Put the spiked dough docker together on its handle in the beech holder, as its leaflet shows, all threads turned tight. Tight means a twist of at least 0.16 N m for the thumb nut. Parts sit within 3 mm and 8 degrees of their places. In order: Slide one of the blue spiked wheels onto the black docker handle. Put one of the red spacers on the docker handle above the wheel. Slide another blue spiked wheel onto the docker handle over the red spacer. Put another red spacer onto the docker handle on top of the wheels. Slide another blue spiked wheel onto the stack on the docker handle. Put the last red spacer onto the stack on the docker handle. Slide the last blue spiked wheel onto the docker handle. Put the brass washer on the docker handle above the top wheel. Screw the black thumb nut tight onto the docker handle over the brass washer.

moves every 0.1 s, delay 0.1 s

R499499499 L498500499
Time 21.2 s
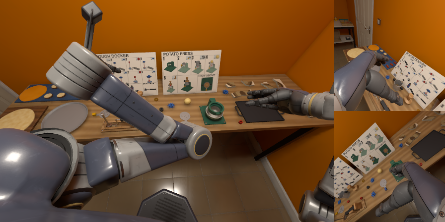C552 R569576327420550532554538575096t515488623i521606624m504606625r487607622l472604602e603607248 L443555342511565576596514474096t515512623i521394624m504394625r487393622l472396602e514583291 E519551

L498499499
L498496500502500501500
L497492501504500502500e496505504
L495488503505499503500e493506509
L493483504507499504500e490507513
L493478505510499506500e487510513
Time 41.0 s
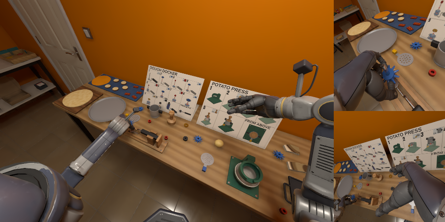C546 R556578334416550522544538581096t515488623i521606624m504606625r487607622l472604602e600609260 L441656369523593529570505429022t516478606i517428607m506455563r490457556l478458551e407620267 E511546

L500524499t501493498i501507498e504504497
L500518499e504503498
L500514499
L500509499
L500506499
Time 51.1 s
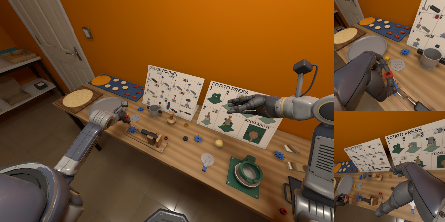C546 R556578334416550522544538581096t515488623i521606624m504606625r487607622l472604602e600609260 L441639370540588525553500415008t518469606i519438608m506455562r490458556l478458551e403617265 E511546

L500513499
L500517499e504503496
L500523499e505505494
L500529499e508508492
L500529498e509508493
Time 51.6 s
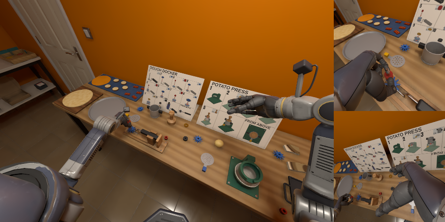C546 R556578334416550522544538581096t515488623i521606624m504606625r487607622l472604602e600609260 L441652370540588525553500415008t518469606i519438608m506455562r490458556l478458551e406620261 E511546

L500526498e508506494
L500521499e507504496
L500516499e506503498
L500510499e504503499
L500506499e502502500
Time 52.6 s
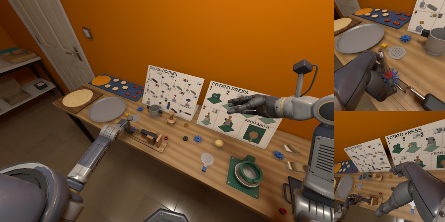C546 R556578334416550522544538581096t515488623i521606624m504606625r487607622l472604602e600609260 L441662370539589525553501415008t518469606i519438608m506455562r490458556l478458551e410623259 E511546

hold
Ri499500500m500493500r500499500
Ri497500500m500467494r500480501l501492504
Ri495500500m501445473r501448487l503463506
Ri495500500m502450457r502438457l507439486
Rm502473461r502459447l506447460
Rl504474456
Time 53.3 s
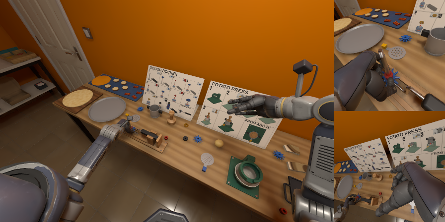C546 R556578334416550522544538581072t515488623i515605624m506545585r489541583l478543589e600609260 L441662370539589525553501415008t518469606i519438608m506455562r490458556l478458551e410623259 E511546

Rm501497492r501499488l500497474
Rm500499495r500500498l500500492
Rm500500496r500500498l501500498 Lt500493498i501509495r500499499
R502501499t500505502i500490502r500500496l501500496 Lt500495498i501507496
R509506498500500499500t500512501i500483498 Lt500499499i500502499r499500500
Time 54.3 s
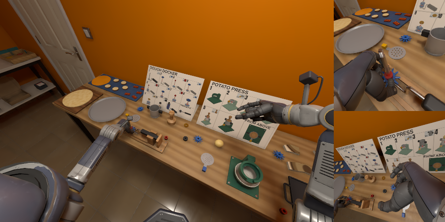C546 R571589333420556522546534582042t516507621i515583615m506544574r490540566l479539560e598615251 L441662370539589525553501415013t518473606i518434608m506455562r490458556l478458551e410623259 E511546

R542530497500500492500t500503493e499506482 L498493498t498511501i498489500m500501506r500501504l500501503
R542530497500500491500t500505499i501496499m500500499l500500499e501504484 L494489496t497507500m500500506r500501507l501501506
R541530496501499491500t500501497i500501500m500500499l500501500e499504486 L486486491t499503500m500500506r500501505l501501504
R541530496501499491500i500501500m500500501l500500501e499504488 L477483488501499498500m500501505r500501504l501501504
R541530496501499490500m500500501l500500501e500502490 L469482492502498496500m500501504r500500502l500500502
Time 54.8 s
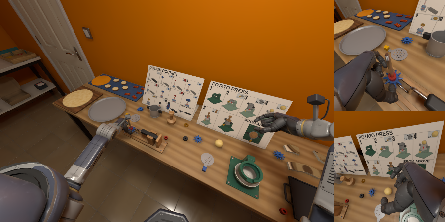C546 R594607332429567522550525583036t516512614i516581614m506544574r490540566l479539559e597617242 L436657367539589526553501415030t516484607i516423608m506456571r490460564l479461558e407621255 E511546

R541530497501499490500 L463482499503498494500r500500502l500500501
R541530497501499490500 L461481506504497493500
R540531497501499490500 L461482510504497493500e481484500
R540531497501499490500 L465483511504497494500e481484503
R541531497501498490500 L470484510504498495500e485487504
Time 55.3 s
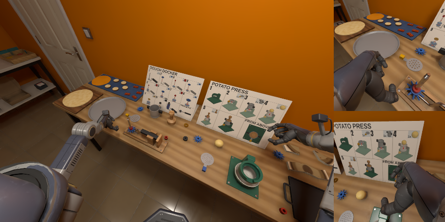C546 R618625331442578522551515585037t516511613i515582614m506544575r490540566l479539560e598617239 L416647370547582533558500418030t516484607i516423608m506457574r490460566l479461559e397614253 E511546

R541531496501498491500 L477487508502499497500e489489505
R541531496501499491500 L483491506501499499500e492491506
R540532497501499491500 L492495503
R539533497500498492500
R538533497500498493500
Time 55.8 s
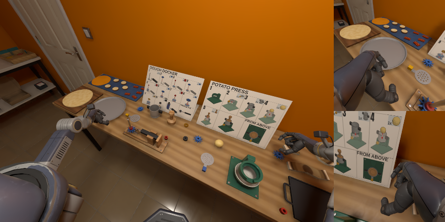C546 R644645330456587520549505587037t516511613i515582614m506544575r490540566l479539560e602614241 L407642374550579536559500419030t516484607i516423608m506457574r490460566l479461559e394610255 E511546

R536531498501499493500
R530528498501499494500
R522524498500499496500
R514518499500500497500 L499500499
R508512500
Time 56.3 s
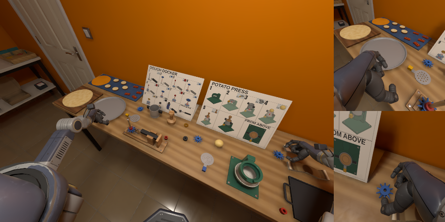C546 R659660329462591519547501588037t516511613i515582614m506544575r490540566l479539560e607607248 L407642373549579537559500419030t516484607i516423608m506457574r490460566l479461559e393610255 E511546

R503506500
hold
hold
hold
hold
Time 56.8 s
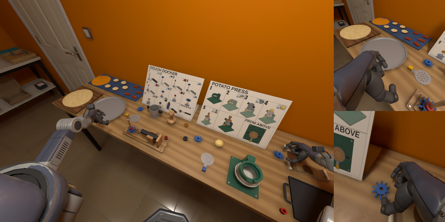C546 R660662329463591520548500588037t516511613i515582614m506544575r490540566l479539560e607606249 L407642373550579537559500419030t516484607i516423608m506457574r490460566l479461559e393610255 E511546

hold
R500499498
R499498498
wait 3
R495507502
R491514504
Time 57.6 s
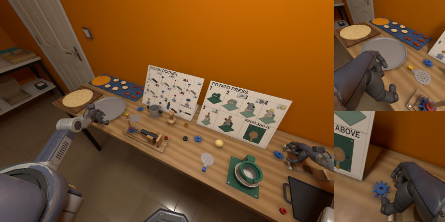C546 R659663329463591520548500588037t516511613i515582614m506544575r490540566l479539560e607607249 L407642374550579537559500419030t516484607i516423608m506457574r490460566l479461559e393610255 E511546

R489519504
R491520503501500500500
R494515502
R497508500
R498505499t499500500
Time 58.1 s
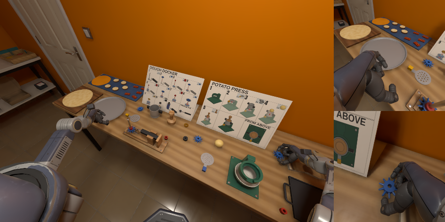C546 R656671331463591521548499588037t516511613i515582614m506544575r490540566l479539560e605609251 L407642374550579537559500419030t516484607i516423608m506457574r490460566l479461559e394610255 E511546

Rt498500500
hold
Ri499500500
Rt499504496i500496494
Rt500513494i501488494
Ri502488496
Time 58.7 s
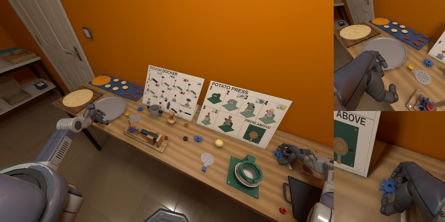C546 R655671331463591520548500588034t516513610i515579610m506544575r490540566l479539560e605609251 L407642374550579537559500419030t516484607i516423608m506457574r490460566l479461559e394610255 E511546

Rt501510498i501492499
Rt500503498i500498498m500500499l500500499
Rt501507498i501496498m500500497r500501498l500500497
Rt500509497i501493497r500500497l501500497
R500493499m500500497r500500497
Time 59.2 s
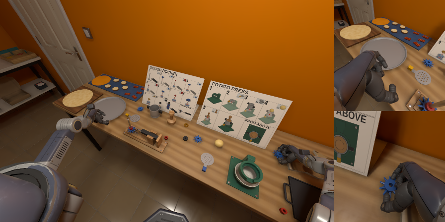C546 R655672331463591520548500588024t517520607i517573607m506544572r490540565l478539558e604609251 L407642374550579537559500419030t516484607i516423608m506457574r490460566l479461559e394610255 E511546

R499485499m500500497r500500497l501501497
R498476497500502500500m500500497r500500497e500504486
R497469496500505500500m500500497r500500497l500500498
R495469495500510500500m500500497r500500497l500500498
R495472495500515501500
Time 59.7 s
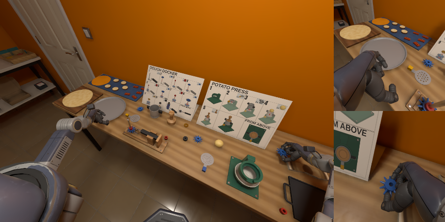C546 R654661330465591522553500585022t516521606i517573607m506544567r490540560l479540555e602613243 L407642373550579537559500419030t516484607i516423608m506457574r490460566l479461559e393610255 E511546

R494475495500517501500m500500497r500501497l500501498
R494477495500517500500
R494478495500518500500
R494478494500518501500i501492498m500501498r500501499l500501499
R493479494500516501500
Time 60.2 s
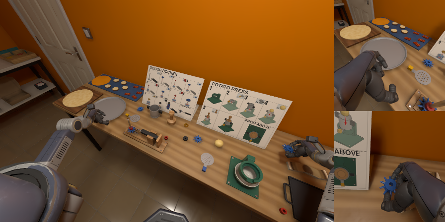C546 R651646328475591534580500560022t516521606i516573607m506544563r490541557l478541552e594620237 L407642374550579537559500419030t516484607i516423608m506457574r490460566l479461559e394610255 E511546

R493479494500514500500
R493480494500510500500t501507498r499501499e497502497
R494482494500505500500
R497489496500502500500
hold
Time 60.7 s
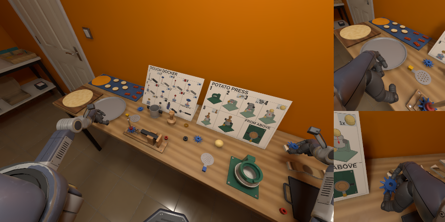C546 R649637325481591537588499547023t517521606i516573608m506545562r490542556l478542551e592622235 L407642374550579537559500419030t516484607i516423608m506457574r490460566l479461559e394610255 E511546

hold
R500500499
B500501500
B501506500
B502517500
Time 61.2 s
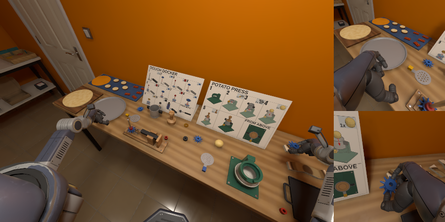C546 R648637326480591537588500547023t517521606i516573608m506545562r490542556l478542551e591622236 L407642374549579537559500419030t516484607i516423608m506457574r490460566l479461559e393610255 E511546

B504529500
L495502500500500499500 B505540500
B506549501
L496501500 B507556501
B508559500
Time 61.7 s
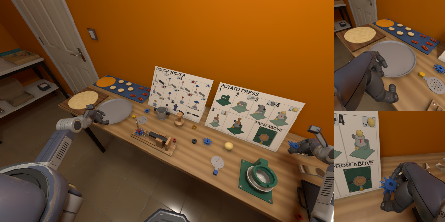C546 R648637326480591537588500547023t517521606i516573608m506545562r490542556l478542551e592622236 L407642374550579537559500420030t516484607i516423608m506457574r490460566l479461559e393610255 E511546

B508560500
B508559501
B507555501
B506549500
B505541500
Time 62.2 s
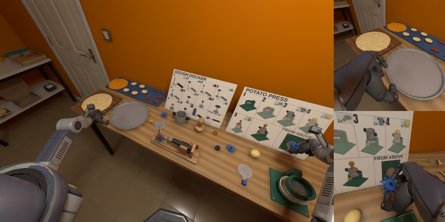C546 R649637325481591537588499547023t517521606i516573608m506545562r490542556l478542551e593622235 L408642373550579537559500419030t516484607i516423608m506457574r490460566l479461559e395610254 E511546

B504531500
B503520500
hold
hold
L503498498
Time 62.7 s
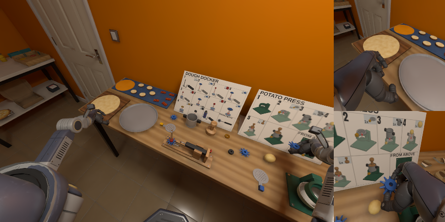C546 R649637325481591537588500547023t517521606i516573608m506545562r490542556l478542551e594622235 L408642373550579536559500419030t516484607i516423608m506457574r490460566l479461559e395610254 E511546

hold
hold
hold
hold
hold
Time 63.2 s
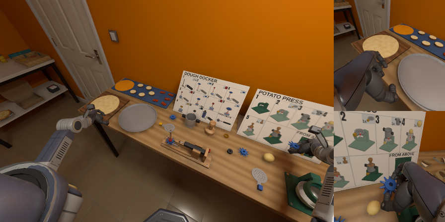C546 R649637325481591537588500547023t517521606i516573608m506545562r490542556l478542551e593622235 L407642373550579537559500419030t516484607i516423608m506457574r490460566l479461559e394610255 E511546

hold
E498500
E482500
E454500
E428500
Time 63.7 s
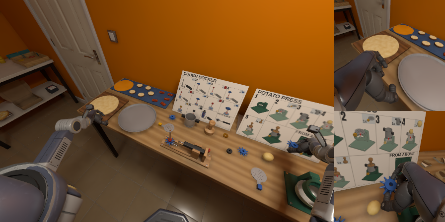C546 R644637331479591536586500550023t517521606i516573608m506545562r490542556l478542551e592622239 L401642370548579539562500422030t516484607i516423608m506457574r490460566l479461559e393610250 E509546

E416500
E428500
E455500
hold
hold
